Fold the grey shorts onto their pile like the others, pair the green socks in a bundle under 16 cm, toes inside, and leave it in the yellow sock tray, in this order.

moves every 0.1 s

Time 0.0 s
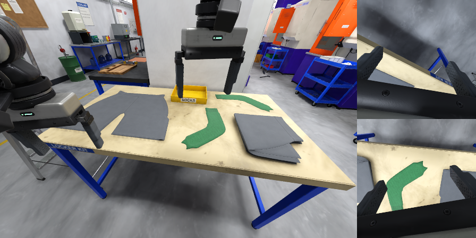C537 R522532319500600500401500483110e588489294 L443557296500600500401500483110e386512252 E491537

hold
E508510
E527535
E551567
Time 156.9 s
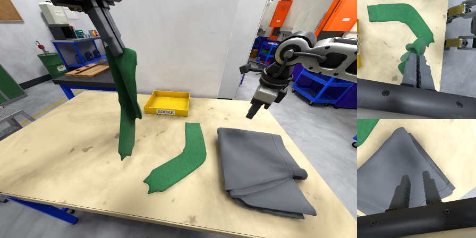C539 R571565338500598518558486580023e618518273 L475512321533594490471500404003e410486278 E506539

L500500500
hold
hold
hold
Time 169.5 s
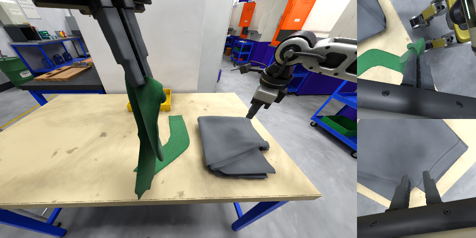C539 R571565338500598518558486580023e618518273 L494515287527594479438500422003e414480275 E506539

hold
hold
hold
hold
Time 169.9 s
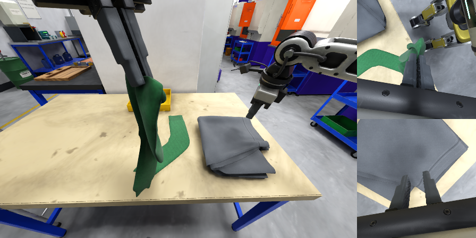C539 R571565338500598518558486580023e618518273 L494515287527594479438500422003e414480275 E506539

hold
hold
hold
hold
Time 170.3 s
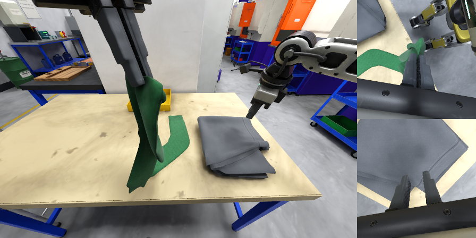C539 R571565338500598518558486580023e618518273 L494515287527594479438500422003e414480275 E506539

hold
hold
hold
hold
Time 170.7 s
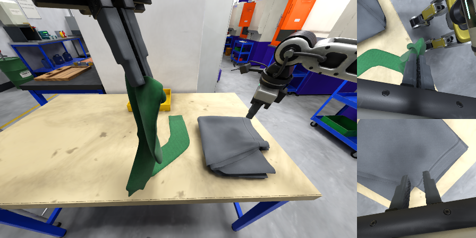C539 R571565338500598518558486580023e618518273 L494515287527594479438500422003e414480275 E506539

hold
hold
hold
hold
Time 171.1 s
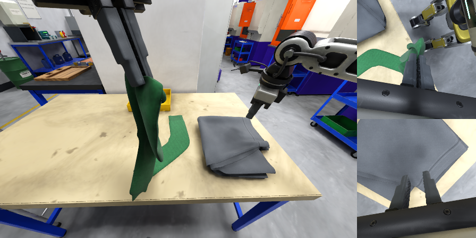C539 R571565338500598518558486580023e618518273 L494515287527594479438500422003e414480275 E506539

hold
hold
hold
hold
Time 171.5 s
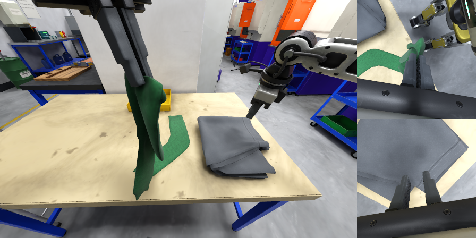C539 R571565338500598518558486580023e618518273 L494515287527594479438500422003e414480275 E506539

hold
hold
hold
hold
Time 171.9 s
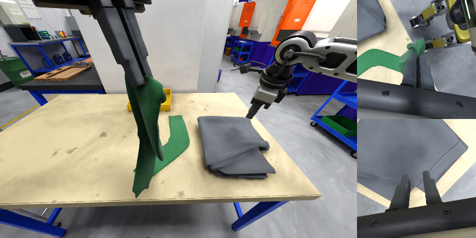C539 R571565338500598518558486580023e618518273 L494515287527594479438500422003e414480275 E506539

hold
hold
hold
hold
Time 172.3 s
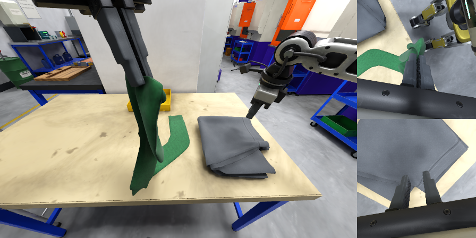C539 R571565338500598518558486580023e618518273 L494515287527594479438500422003e414480275 E506539

hold
hold
hold
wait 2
L499500501
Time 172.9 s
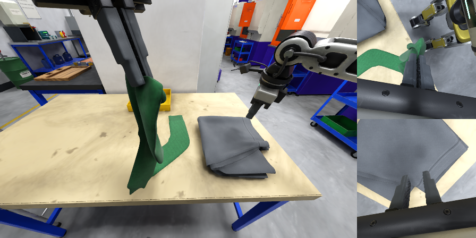C539 R571565338500598518558486580023e618518273 L494515287527594479438500422003e414480275 E506539

L496500502500502500500
L490501505500504500500e497499495
L484502508501507501500e495497490
L477502511501509501500e493497488
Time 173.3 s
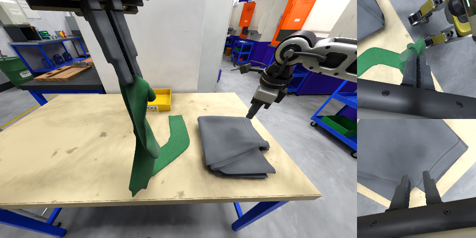C539 R571565338500598517558486580023e618518273 L489515290525594478432500427003e412480273 E506539

L470501512501511501500e491496485
L463500512501513502500e490495482
L458499511502515502500e490495479
L454497509502516502500e491495476
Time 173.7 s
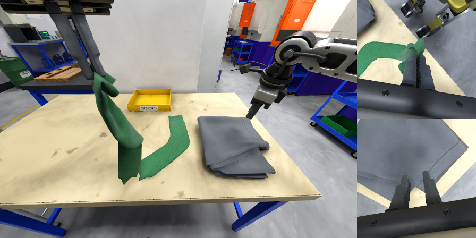C539 R571565338500598518558486580023e618518273 L472515295519595475419500441003e408478266 E506539

L451496505502516502500e491495473
L450496501502516502500e491495472
L451495498502516502500e493496472
L454495496502515502500e494497473
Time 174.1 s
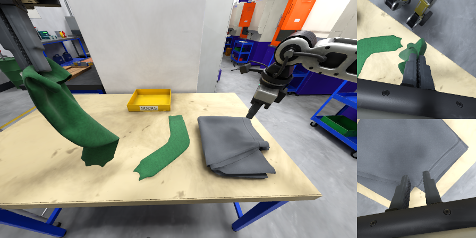C539 R571565338500598518558486580023e618518273 L454514295512596474409501459003e404477254 E506539

L459496494502513501500e495498475
L466497492501512501500e496498478
L474499493501509502500e497499483
L482499495501506502500e498499488
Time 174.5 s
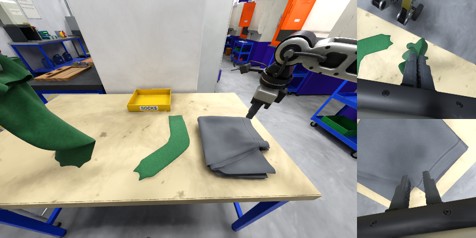C539 R571565338500598518558486580023e618518273 L438512292507597475403500476003e402477245 E506539

L491499497500504501500e500500494
L497500499e500500498
Le500500499
L500500500
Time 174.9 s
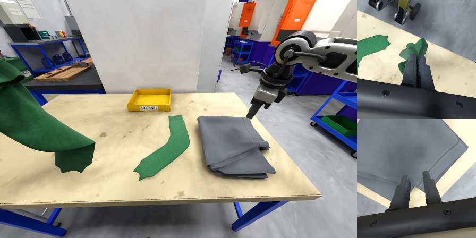C539 R571565338500598517558486580023e618518273 L436512292505597474402500478003e401476243 E506539

hold
hold
hold
hold
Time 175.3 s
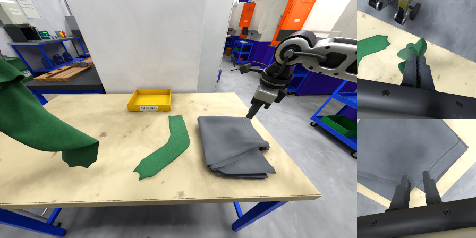C539 R571565338500598518558486580023e618518273 L436512291505597474402500478003e402476243 E506539

hold
hold
hold
hold
